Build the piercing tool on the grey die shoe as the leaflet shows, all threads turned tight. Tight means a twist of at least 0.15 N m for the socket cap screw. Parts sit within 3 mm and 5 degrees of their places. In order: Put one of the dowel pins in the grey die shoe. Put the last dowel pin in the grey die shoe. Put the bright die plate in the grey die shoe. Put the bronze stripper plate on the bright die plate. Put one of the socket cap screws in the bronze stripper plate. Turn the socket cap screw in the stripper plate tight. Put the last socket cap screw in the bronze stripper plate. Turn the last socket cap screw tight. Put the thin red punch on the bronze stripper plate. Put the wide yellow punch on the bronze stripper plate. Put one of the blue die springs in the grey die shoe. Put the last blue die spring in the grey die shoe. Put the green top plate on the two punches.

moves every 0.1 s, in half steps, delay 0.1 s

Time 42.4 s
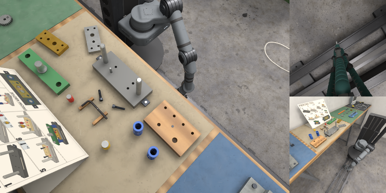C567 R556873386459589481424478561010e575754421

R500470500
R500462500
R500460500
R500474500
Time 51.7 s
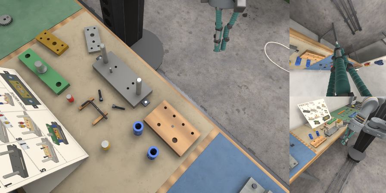C567 R569638354513589457570523568010e551559443

R500498500
hold
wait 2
B505500500
B515500500
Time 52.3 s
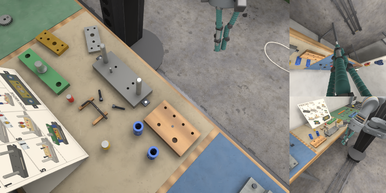C567 R569638354513589457570523568010e551559442

B528500500
B540499500
B549499500
B556499500
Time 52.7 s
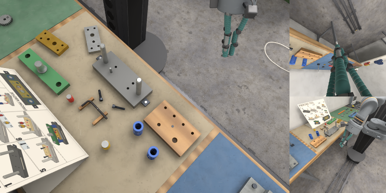C567 R578638345513589456570523568010e562559431

B561499499
B563499499
B562499500
B557499500
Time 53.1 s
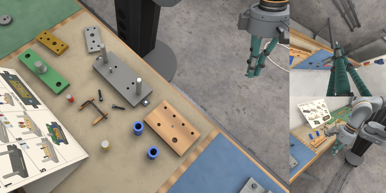C567 R596638325513589457570523567010e581559411

B550499500
B540500500
B529500500
B517499500
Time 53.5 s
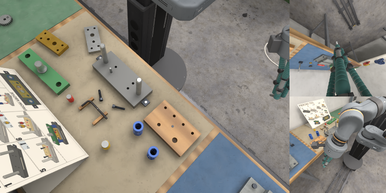C567 R611639310513589457570523567010e594559398

hold
hold
hold
hold
